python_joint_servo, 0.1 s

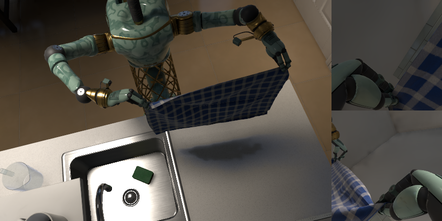R joints 144 37 44 85 47 -34 -99, 470 -32 1395, 38 73 -57, 21 53 82, 0, tips 9 38 104, 18 38 104, 2 43 108. L joints 113 72 117 92 54 74 -160, 463 415 1399, 58 34 -74, -75 -11 -65, 0, tips 12 -33 105, 18 -41 105, 4 -39 106. Torso joints 825. Camera 874 36 2182, -42 -1 -91, 21 97 -11
right.servo_j([2.515, 0.645, 0.771, 1.488, 0.823, -0.596, -1.735])
right.gripper.move(0.000)
right.move_thumb(0.009, 0.038, 0.104)
right.move_index(0.018, 0.038, 0.104)
right.move_middle(0.002, 0.043, 0.108)
left.servo_j([1.980, 1.260, 2.047, 1.611, 0.936, 1.283, -2.800])
left.gripper.move(0.000)
left.move_thumb(0.012, -0.033, 0.105)
left.move_index(0.018, -0.041, 0.105)
left.move_middle(0.004, -0.039, 0.106)
torso.move(0.825)

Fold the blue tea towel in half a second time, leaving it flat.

right.servo_j([2.523, 0.639, 0.764, 1.477, 0.821, -0.606, -1.721])
right.move_thumb(0.016, 0.066, 0.088)
right.move_index(0.015, 0.021, 0.094)
right.move_middle(0.005, 0.028, 0.099)
left.servo_j([2.001, 1.251, 2.031, 1.597, 0.939, 1.284, -2.805])
left.move_thumb(0.017, -0.067, 0.088)
left.move_index(0.015, -0.020, 0.093)
left.move_middle(0.004, -0.028, 0.099)
torso.move(0.798)
